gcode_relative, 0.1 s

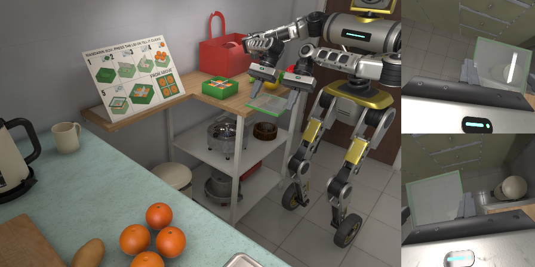R 506 -154 156, 57 9 -82, 19 -98 2, 0. L 474 -1 155, 55 16 -82, 23 -97 -3, 0. Base. Camera 1341 574 632, -53 -68 -51, -79 62 0

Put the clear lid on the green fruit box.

T1 G91 G1 X0.0 Y0.0 Z0.0 A0.0 B0.0 C0.0 S0.7
M100 (base) 0.0 0.0 -3.7
